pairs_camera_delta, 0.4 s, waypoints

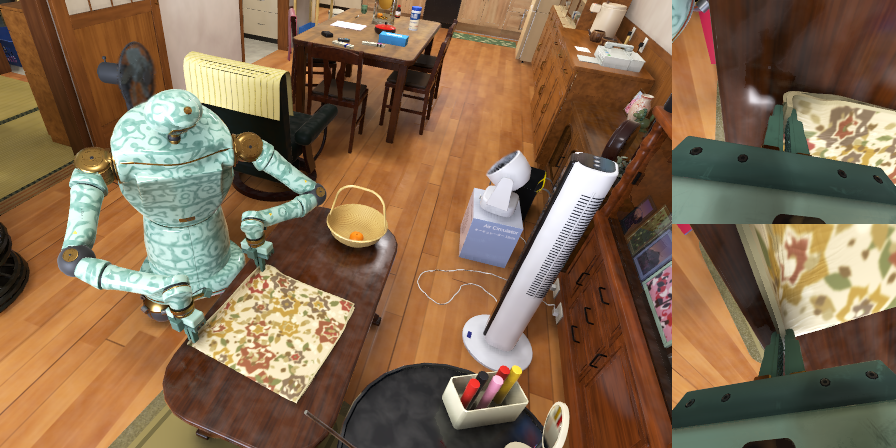R -448 356 1267, 3 82 57, 88 25 -41, 5. L -284 165 1532, 4 82 57, 91 21 -35, 4. Camera 1598, 9 -78 -62

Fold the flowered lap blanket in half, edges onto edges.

R: position x=+4 y=-44 z=+13 rotation rx=+0.7 ry=+2.8 rz=+4.8 grip=-5 | L: position x=+34 y=-34 z=-2 rotation rx=+2.6 ry=+3.0 rz=+6.7 grip=-4
